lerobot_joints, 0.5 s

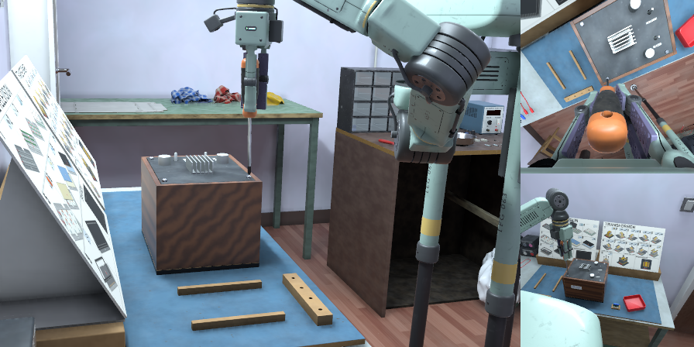R joints -69 113 56 103 57 114 -25, 604 71 309, 0 0 -100, -39 -92 0, 29. Torso joints 611. Base. Camera 868 1120 441, -25 -94 -24, -97 25 4
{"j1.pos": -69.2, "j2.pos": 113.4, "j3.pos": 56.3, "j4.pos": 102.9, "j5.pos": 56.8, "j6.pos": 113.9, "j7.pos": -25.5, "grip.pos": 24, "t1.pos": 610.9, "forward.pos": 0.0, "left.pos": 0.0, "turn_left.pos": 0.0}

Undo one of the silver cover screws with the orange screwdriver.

{"j1.pos": -68.8, "j2.pos": 112.8, "j3.pos": 56.2, "j4.pos": 102.7, "j5.pos": 57.1, "j6.pos": 114.4, "j7.pos": 33.8, "grip.pos": 0, "t1.pos": 611.2, "forward.pos": -0.1, "left.pos": 0.1, "turn_left.pos": 0.0}
